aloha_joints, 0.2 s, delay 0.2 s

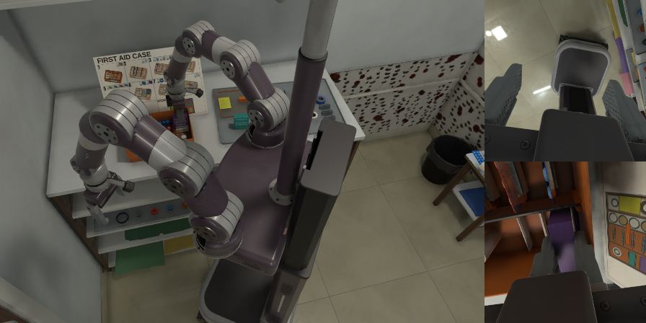R joints 21 47 33 72 -3 25 -53, 479 -351 75, 4 -4 -100, 57 -82 5, 22. L joints -2 23 20 108 0 29 2, 419 179 212, 0 0 -100, 0 -100 0, 94. Torso joints 816. Base. Camera -130 559 1168, 20 -57 -80, -93 -36 2
[-0.026, 0.406, 0.350, 1.883, -0.002, 0.503, 0.028, 1.00, 0.360, 0.816, 0.577, 1.261, -0.047, 0.437, -0.931, 0.23, 0.816, 0.000, 0.000, 0.000]

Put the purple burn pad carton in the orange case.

[-0.027, 0.406, 0.350, 1.883, -0.002, 0.503, 0.029, 1.00, 0.361, 0.817, 0.576, 1.259, -0.047, 0.439, -0.932, 0.39, 0.816, 0.000, 0.000, 0.000]
